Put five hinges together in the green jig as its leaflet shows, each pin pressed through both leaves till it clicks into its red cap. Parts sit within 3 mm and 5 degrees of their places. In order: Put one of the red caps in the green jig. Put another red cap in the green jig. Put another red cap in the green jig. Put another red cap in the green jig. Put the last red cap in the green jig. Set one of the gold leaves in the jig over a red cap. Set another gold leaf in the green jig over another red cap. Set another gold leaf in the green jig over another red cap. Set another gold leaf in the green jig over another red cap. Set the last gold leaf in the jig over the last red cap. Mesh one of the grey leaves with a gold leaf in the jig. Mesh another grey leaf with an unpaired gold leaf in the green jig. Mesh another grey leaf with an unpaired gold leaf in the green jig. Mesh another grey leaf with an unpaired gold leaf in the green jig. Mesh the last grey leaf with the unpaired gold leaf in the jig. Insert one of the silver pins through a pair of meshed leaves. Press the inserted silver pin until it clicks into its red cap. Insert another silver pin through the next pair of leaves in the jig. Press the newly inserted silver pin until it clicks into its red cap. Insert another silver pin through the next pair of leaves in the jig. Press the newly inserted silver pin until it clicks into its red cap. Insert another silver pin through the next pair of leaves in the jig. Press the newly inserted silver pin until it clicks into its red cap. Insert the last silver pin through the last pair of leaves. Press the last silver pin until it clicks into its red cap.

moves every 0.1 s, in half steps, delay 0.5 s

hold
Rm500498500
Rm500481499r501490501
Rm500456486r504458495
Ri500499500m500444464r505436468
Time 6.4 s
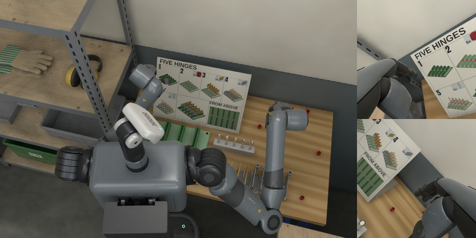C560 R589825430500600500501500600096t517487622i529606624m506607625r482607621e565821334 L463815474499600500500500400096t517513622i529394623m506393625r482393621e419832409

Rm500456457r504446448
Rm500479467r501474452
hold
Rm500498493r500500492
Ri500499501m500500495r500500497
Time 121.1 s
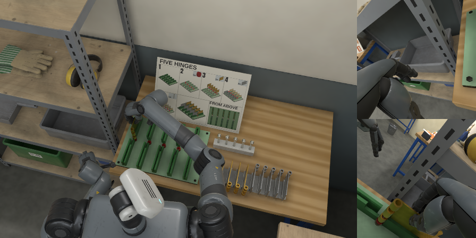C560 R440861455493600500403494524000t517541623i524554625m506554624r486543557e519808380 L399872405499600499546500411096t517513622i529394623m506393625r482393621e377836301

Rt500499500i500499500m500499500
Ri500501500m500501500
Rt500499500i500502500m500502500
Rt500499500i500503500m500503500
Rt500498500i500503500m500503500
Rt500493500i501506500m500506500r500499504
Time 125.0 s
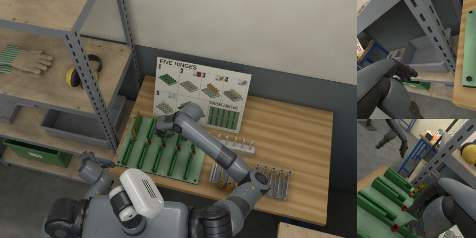C560 R477852431495600500404495526014t516532623i525562624m506562625r487541566e558815361 L399872405499600499546500411096t517513622i529394623m506393625r482393621e377836301

R587510445
R587512445499500497500
R584510446
R584510446
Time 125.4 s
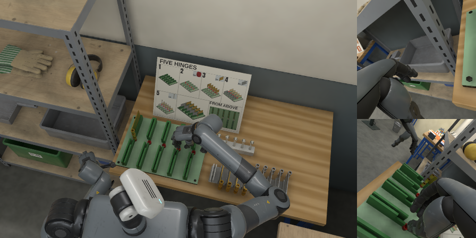C560 R496853419496600501404496526014t516532623i525562624m506562625r487541566e572813345 L399872405499600499546500411096t517513622i529394623m506393625r482393621e377836301

R579510451496500499500
R568508455
R550506470499500497500
R530504482
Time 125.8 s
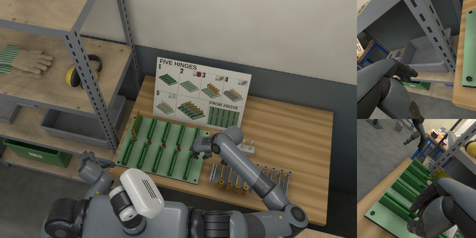C560 R515855407497600501404497526014t516532623i525562624m506562625r487541566e582807327 L399872405499600499546500411096t517513622i529394623m506393625r482393621e377836301

R514502492
hold
hold
R503510499
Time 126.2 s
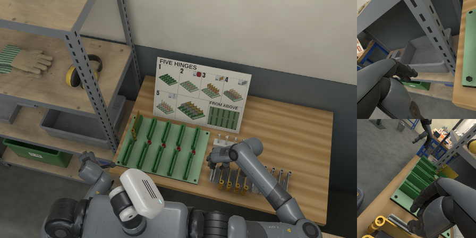C560 R532857396498600500404498527014t516532623i525562624m506562625r487541566e588797312 L399872405499600499546500411096t517513622i529394623m506393625r482393621e377836301

R505520498
R504530500
R503534499
R502530501
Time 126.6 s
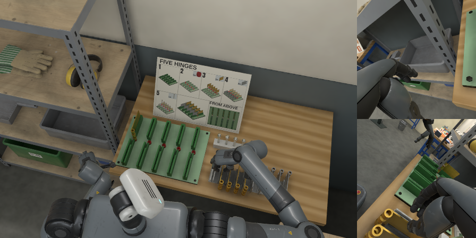C560 R534857395499600500404499527014t516532623i525562624m506562625r487541566e588794309 L399872405499600499546500411096t517513622i529394623m506393625r482393621e377836301

R500524500500502500500e499504502
R500512500
hold
hold
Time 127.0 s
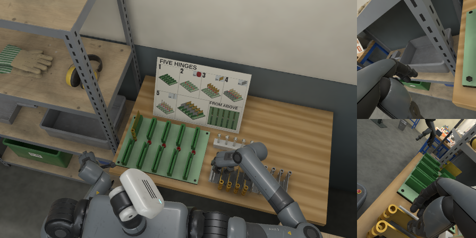C560 R535862395499600500404499527014t516532623i525562624m506562625r487541566e588796309 L399872405499600499546500411096t517513622i529394623m506393625r482393621e377836301

Rt500504500i500496500m500495500
hold
Rt500504500m500495500
Rt500504500i500496500m500495500
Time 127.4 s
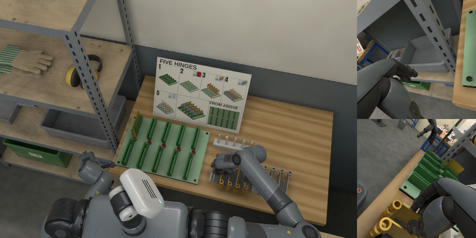C560 R535866395499600500404499527013t517532623i525562624m506562625r487541566e587798310 L399872405499600499546500411096t517513622i529394623m506393625r482393621e377836301

Rt500504500i500496500m500499499
Rt500504500i500496500m500500499
Rt500504500i500496500
Rt501504498i500498499m500496499
Rt502515494i499493497m500491497r500500498
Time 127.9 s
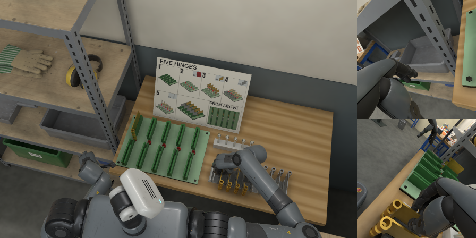C560 R535867395499600500404499527006t517536623i525559624m506558625r487541566e587798310 L399872405499600499546500411096t517513622i529394623m506393625r482393621e377836301

Rt503524488i499488494m500487494r500500497
Rt504526488i499487494m500487493
Ri499487494r500500497
Rr500500497
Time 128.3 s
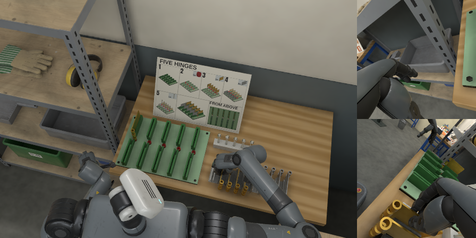C560 R535866395499600500404499527001t517539624i524556625m506557624r487541566e587798310 L399872405499600499546500411096t517513622i529394623m506393625r482393621e377836301

hold
Rr500500497
R500494500
R500482500
R497470503r500501498
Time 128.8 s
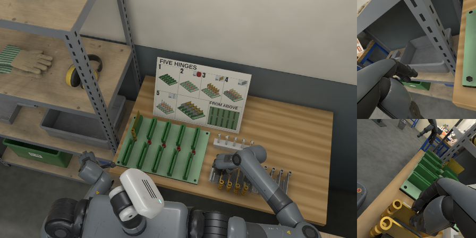C560 R535867395499600500404499527000t516541623i524555624m506555624r487541563e587798310 L399872405499600499546500411096t517513622i529394623m506393625r482393621e377836301

R489458507
R471456519
R448466536r500501498
R428472550499498502500
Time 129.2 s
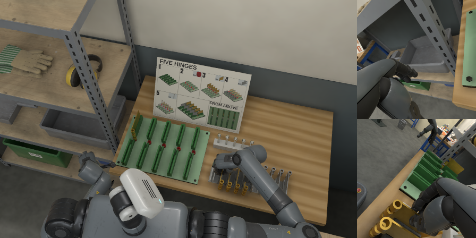C560 R535866395499600500404499527000t516541623i524555624m506555624r487541559e587798310 L399872405499600499546500411096t517513622i529394623m506393625r482393621e377836301

R418472559501498503500
R413472559501500503500
R413472559501500503500
R413472559
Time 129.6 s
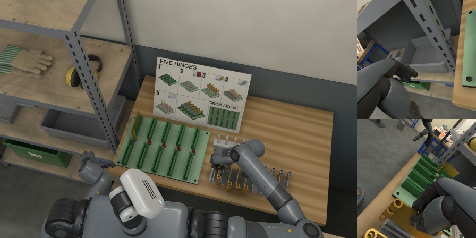C560 R531858398499600500404499527000t516541623i524555624m506555624r487542558e588796312 L399872405499600499546500411096t517513622i529394623m506393625r482393621e377836301

R413476559501500503500
R412480559
R411484560501500503500
R413490561503498503500
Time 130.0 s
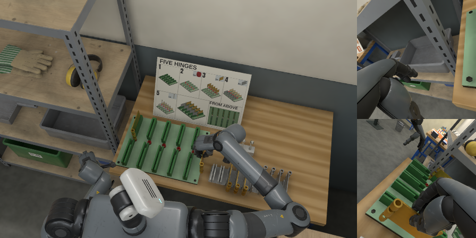C560 R513852410497600499404498526000t516541623i524555624m506555624r486542556e583804328 L399872405499600499546500411096t517513622i529394623m506393625r482393621e377836301

R413494561
R413496561
R411496560501500503500
R413498559
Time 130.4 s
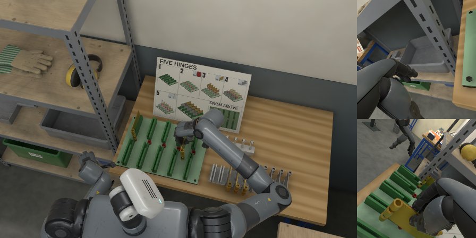C560 R493848424496600499403497526000t516541623i524555624m506555624r486542556e573810347 L399872405499600499546500411096t517513622i529394623m506393625r482393621e377836301

R421498556503500503500
R436498544
R459498529
R480498518
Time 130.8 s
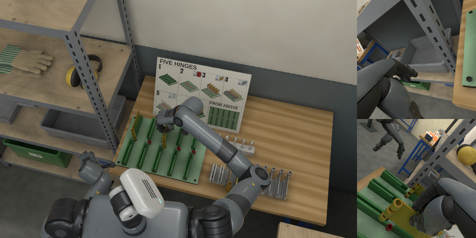C560 R474847437495600499403496525000t516541623i524555624m506555624r486542556e558811364 L399872405499600499546500411096t517513622i529394623m506393625r482393621e377836301

R495500507
hold
hold
hold
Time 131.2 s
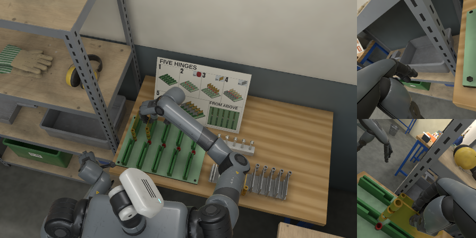C560 R457847448494600500403495524000t516541623i524555624m506555624r486542556e541809376 L399872405499600499546500411096t517513622i529394623m506393625r482393621e377836301

R503508499
R503520497501500498500
R505532498
R505538498500498496500
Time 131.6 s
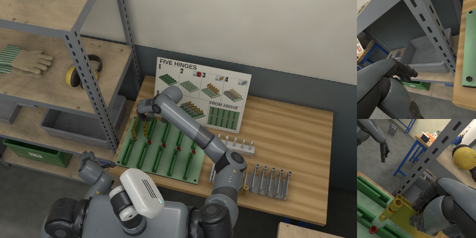C560 R456847450494600500403494524000t516541623i524555624m506555624r486542556e538808377 L399872405499600499546500411096t517513622i529394623m506393625r482393621e377836301

R503534499
R502524501
R501518503
R502518507
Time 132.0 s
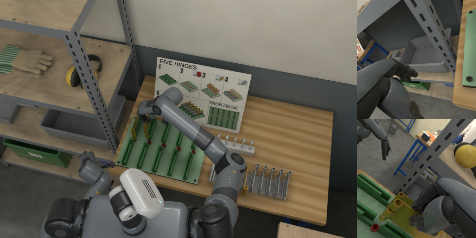C560 R456850449495600501403495524000t516541623i524555624m506555624r486542556e538809377 L399872405499600499546500411096t517513622i529394623m506393625r482393621e377836301

R502518505
R502520501
R501520498
R501516498
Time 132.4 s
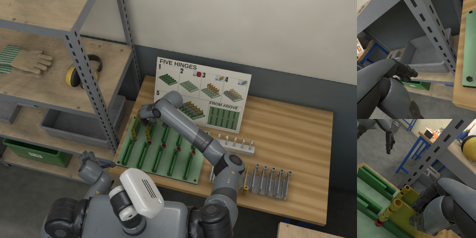C560 R457857450496600500403497524000t516541623i524555624m506555624r486542556e537811376 L399872405499600499546500411096t517513622i529394623m506393625r482393621e377836301

hold
Rt504524489m500487493
R500500500
hold
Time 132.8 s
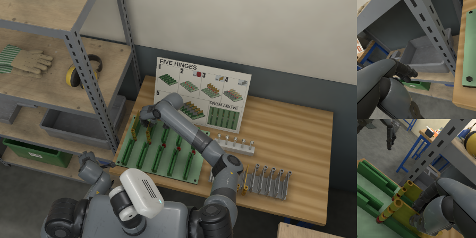C560 R457862450496600500403496523000t516541623i524555624m506555624r486542556e535812376 L399872405499600499546500411096t517513622i529394623m506393625r482393621e377836301

R500502500t503518492i499490496m500490495
Rt501506498i500497499m500496499
Rt500499500i500501500m500501500
Rt500499500i500501500
Rt500499500i500502500m500502500
Rt500498500i500502500m500502500
Rt500495500i501505500m500505500r500499502
Rt500494500i500505500m500505500r500499505
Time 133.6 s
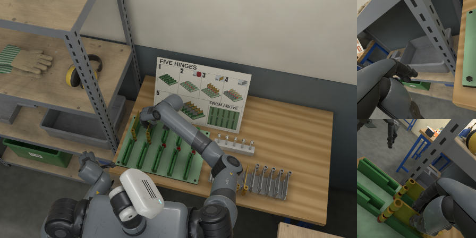C560 R457863450496600501403496524000t517541623i524555624m506555624r486542556e535812375 L399872405499600499546500411096t517513622i529394623m506393625r482393621e377836301

Ri500503500r500499505
Rr500499505
Rt500498500r500499505
Rr500499505
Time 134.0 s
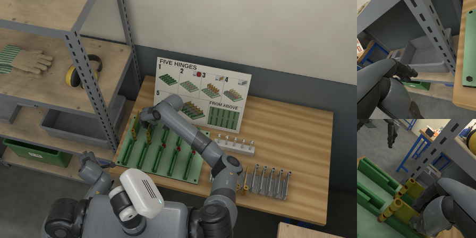C560 R457863450496600500403496524002t516538623i524557624m506557624r486542556e535812375 L399872405499600499546500411096t517513622i529394623m506393625r482393621e377836301

Ri500501500
hold
hold
R500490500
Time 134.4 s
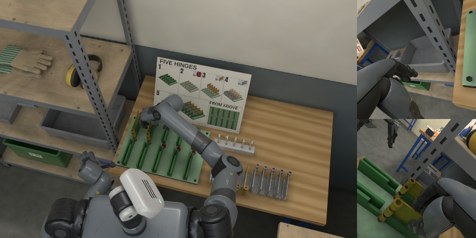C560 R457863450496600500403496524012t516533623i525562624m506562624r487541561e535812375 L399872405499600499546500411096t517513622i529394623m506393625r482393621e377836301

R501478498
R506464496
R514458490
R535464475
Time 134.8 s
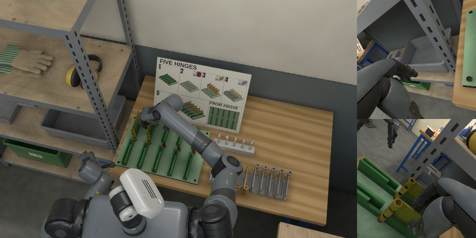C560 R457863450496600500403496524014t516532623i525562624m506562624r487540566e535812375 L399872405499600499546500411096t517513622i529394623m506393625r482393621e377836301

R558474460e567500470
R577484450500502500500
R583490444
R587496441498500499500
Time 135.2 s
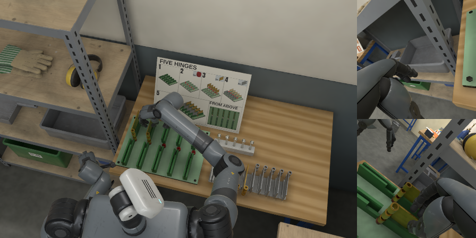C560 R458858450496600501403496524014t516532623i525562624m506562624r487540566e537811375 L399872405499600499546500411096t517513622i529394623m506393625r482393621e377836301

R587500441496500499500
R585502440
R587504441
R587506441498500499500
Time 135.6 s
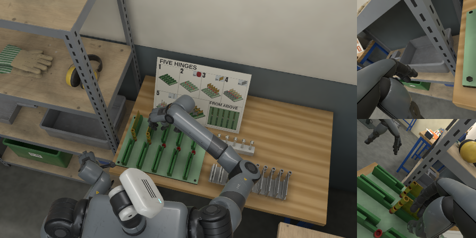C560 R471852441496600502403496525014t516532623i525562624m506562624r487540566e550811369 L399872405499600499546500411096t517513622i529394623m506393625r482393621e377836301

R586506443
R586506443498502499500
R587508441
R587510441
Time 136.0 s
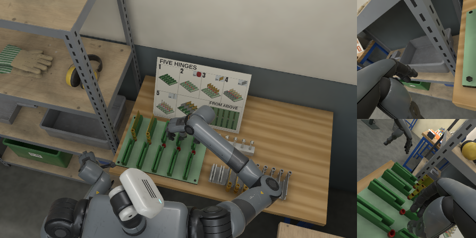C560 R490852428497600501403497525014t516532623i525562624m506562624r487540566e566812354 L399872405499600499546500411096t517513622i529394623m506393625r482393621e377836301

R586512443499500497500
R586512443
R586512443
R578510446498500499500
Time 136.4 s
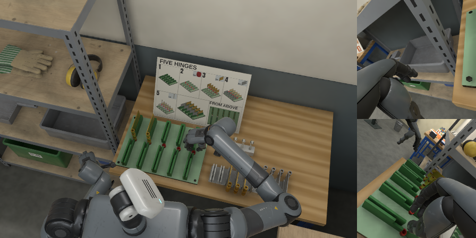C560 R509853415497600501404497526014t516532623i525562624m506562624r487540566e579808337 L399872405499600499546500411096t517513622i529394623m506393625r482393621e377836301

R569510453
R551508468
R531504480
R514502492
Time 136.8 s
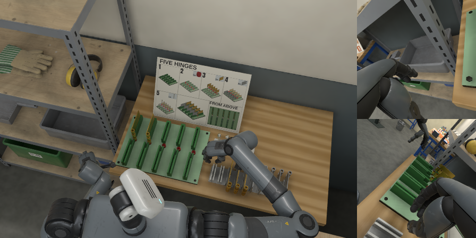C560 R528856402498600501404498527014t516532623i525562624m506562624r487540566e587799319 L399872405499600499546500411096t517513622i529394623m506393625r482393621e377836301

R503500499498500499500
R500500500
hold
hold
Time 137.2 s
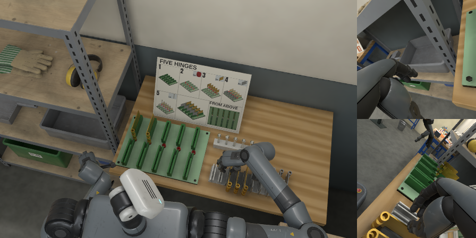C560 R542857393498600501404498527014t516532623i525562624m506562624r487540566e589790307 L399872405499600499546500411096t517513622i529394623m506393625r482393621e377836301

R503508499
R504520500
R504530500
R503534499
R500530500
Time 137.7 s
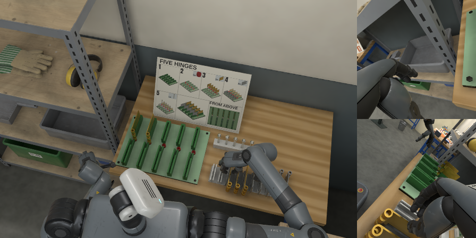C560 R543858393498600500404498527014t516532623i525562624m506562624r487540566e589789306 L399872405499600499546500411096t517513622i529394623m506393625r482393621e377836301

R500522500
R500512500
hold
Rt501499501
